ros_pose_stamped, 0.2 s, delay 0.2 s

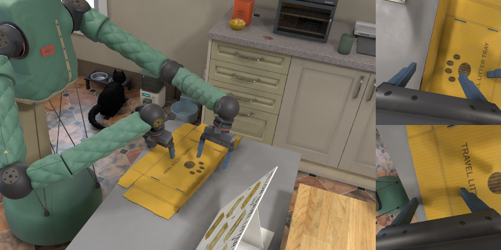R 733 -114 18, 2 31 -95, 99 -12 -2, 99. L 949 -116 55, -5 -36 -93, -99 11 1, 100. Camera 1305 -1240 1010, -31 76 -57, 91 42 6
right_pose: {position: {x: 0.7332, y: -0.1140, z: 0.0178}, orientation: {x: -0.740, y: -0.655, z: -0.111, w: 0.109}}
right_gripper: {position: 0.0992}
left_pose: {position: {x: 0.9492, y: -0.1164, z: 0.0550}, orientation: {x: 0.655, y: -0.733, z: 0.118, w: 0.139}}
left_gripper: {position: 0.1000}

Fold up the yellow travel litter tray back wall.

right_pose: {position: {x: 0.7345, y: -0.1079, z: 0.0263}, orientation: {x: -0.758, y: -0.642, z: -0.094, w: 0.067}}
right_gripper: {position: 0.1000}
left_pose: {position: {x: 0.9801, y: -0.1139, z: 0.0146}, orientation: {x: 0.654, y: -0.740, z: 0.123, w: 0.101}}
